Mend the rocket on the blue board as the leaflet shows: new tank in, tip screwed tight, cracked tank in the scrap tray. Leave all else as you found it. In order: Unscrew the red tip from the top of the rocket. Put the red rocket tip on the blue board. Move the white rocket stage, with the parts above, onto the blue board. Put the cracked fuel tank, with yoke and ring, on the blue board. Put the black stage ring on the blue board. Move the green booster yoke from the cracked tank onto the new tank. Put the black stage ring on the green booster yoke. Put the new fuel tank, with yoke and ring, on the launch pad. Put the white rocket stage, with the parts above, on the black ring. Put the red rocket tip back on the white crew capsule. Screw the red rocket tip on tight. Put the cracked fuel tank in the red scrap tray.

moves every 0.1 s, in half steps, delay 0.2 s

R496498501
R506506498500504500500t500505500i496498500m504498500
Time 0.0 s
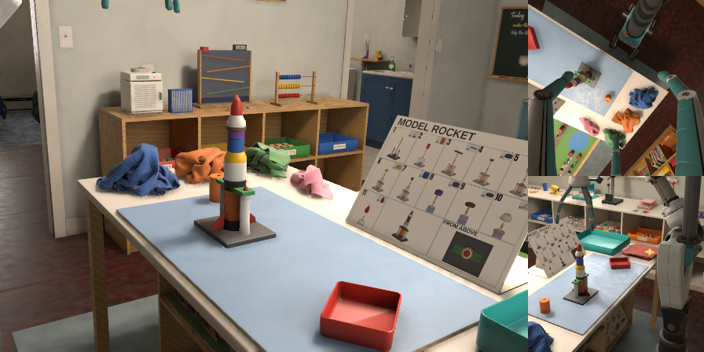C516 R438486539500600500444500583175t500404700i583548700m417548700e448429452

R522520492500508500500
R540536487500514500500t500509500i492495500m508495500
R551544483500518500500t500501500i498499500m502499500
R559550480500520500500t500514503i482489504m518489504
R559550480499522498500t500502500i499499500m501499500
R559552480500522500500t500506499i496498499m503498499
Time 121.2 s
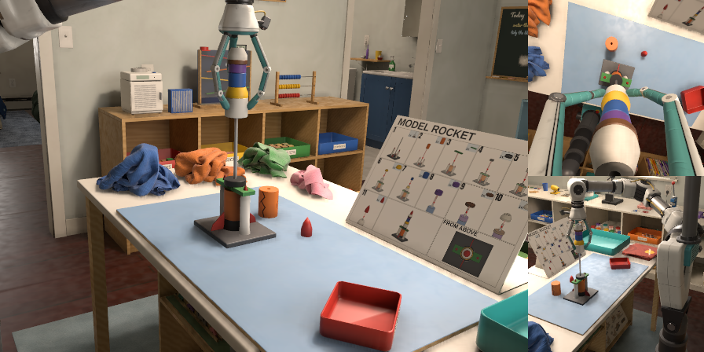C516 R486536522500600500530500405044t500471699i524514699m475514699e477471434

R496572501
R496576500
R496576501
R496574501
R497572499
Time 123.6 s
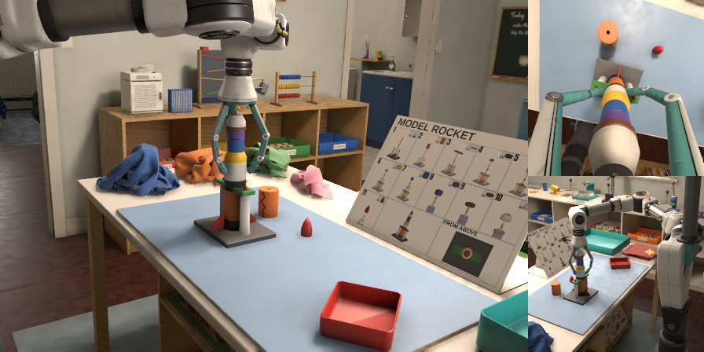C516 R486570522499600500531500405056t500465699i529517699m470517699e480486434

hold
hold
R498470501
R498440501
R498408501
R496390500
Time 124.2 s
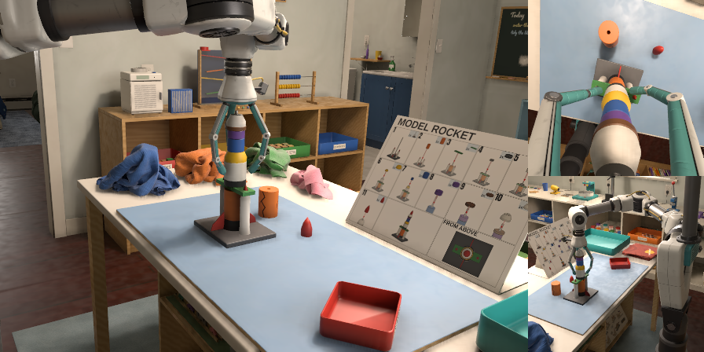C516 R486570522499600500531500405060t500464699i531518699m468518699e480485434

R496380500e489448498
R497378499
R498376501
R502380499500496500500t500501500i499499500m501499500
R522398500500482500500t500503500i495497500m505497499
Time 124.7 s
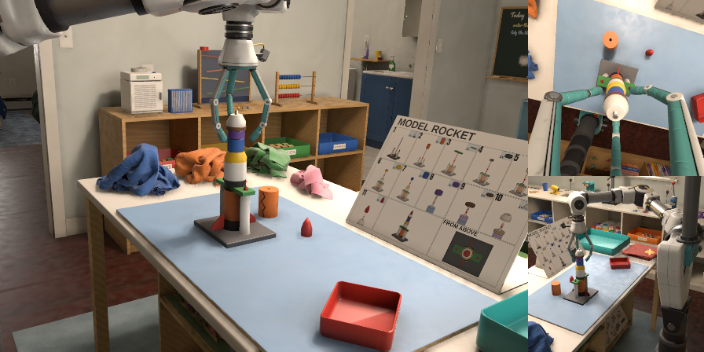C516 R486550522500600500531501405060t500464699i531519699m468518699e479476433

R551424498500464500500t500501500i499499500m502499500
R590462496500440500500t500501500i498499500m502499500
R622496495500420500500t500506499i493496499m507496499
R635528494499408498500t500504500i498499500m502499500e509530529
R630554494499400498500t500503500i496497499m505497499e510540533
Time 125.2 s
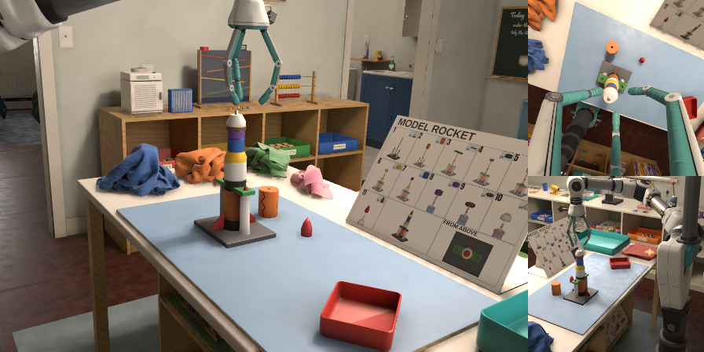C516 R493531522499600501545501411055t500465699i529517699m471517699e477470435

R611578494501398497500t500500501i501500501m499500501e511546530
R592600495501394497500t500501500i498499500m502499500
R571618497501394497500t500506499i492496499m507496499
R554630497500394496500t500504500i497499500m503499500
R538640498501394497500t500498501i501501501m499501501
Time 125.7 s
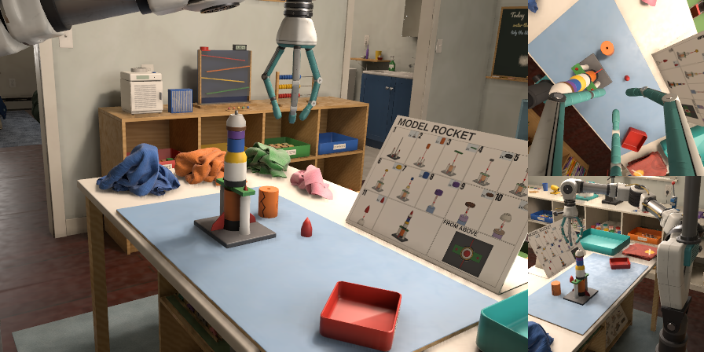C516 R518543521498600500591502458045t500470699i525514699m476514699e479478441

R529648498501394497500t500502500i497498500m504498500
R519654499501398497500t500501501i501500501m499500501
R513656499501406497500t500504499i496497499m504497499
R506634500501430497500t500500501i502501501m497502501
R502606499499458498500
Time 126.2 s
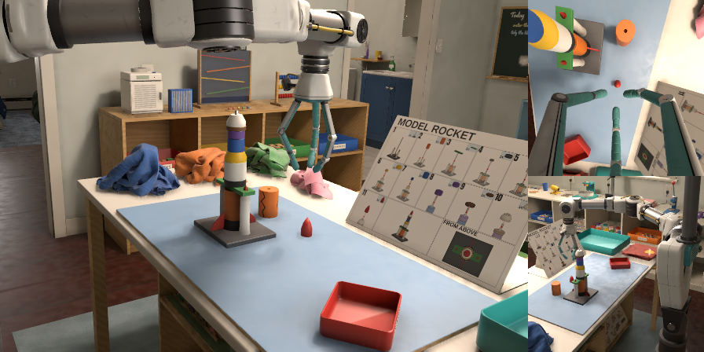C516 R527571520499600500596501528034t500475699i519511699m481511699e481493444

R498564501499480498500
Rm499500500
hold
hold
R497498499
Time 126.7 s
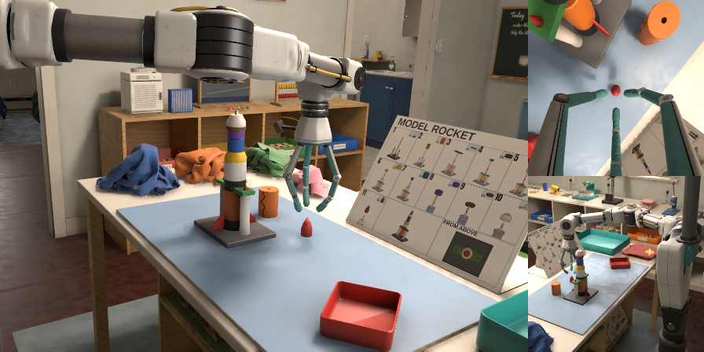C516 R528591520500600499582500557037t500475700i521512700m478513700e481503446

hold
hold
R496516500
R496536500
R496558500
R496568500
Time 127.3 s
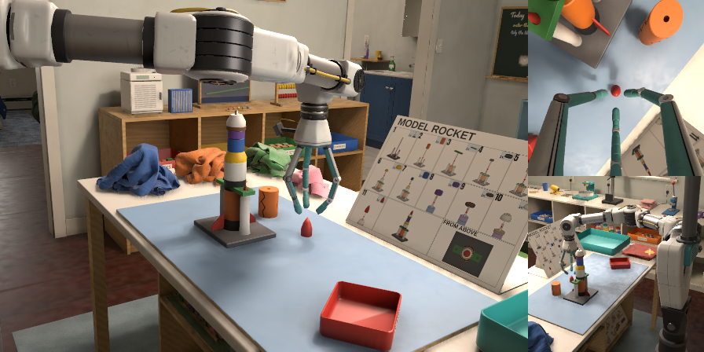C516 R528593520500600500582500557037t500475700i521512700m478512700e481503445

R496560500502500499500
R496546500
R497526499
hold
hold
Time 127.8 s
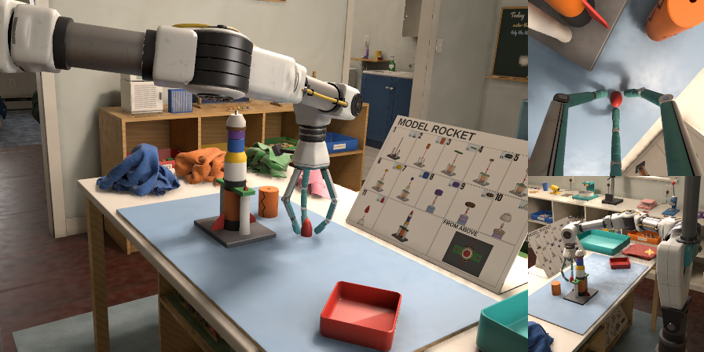C516 R528604520500600500582500557037t500475700i521512700m478512700e480509447

Rt500504500i497498500m503498500
Rt500506500i495497500m505497500
Rt500506500i495497500
Rt500502500i499499500m501500500
Rt500506498i493496498m507496498
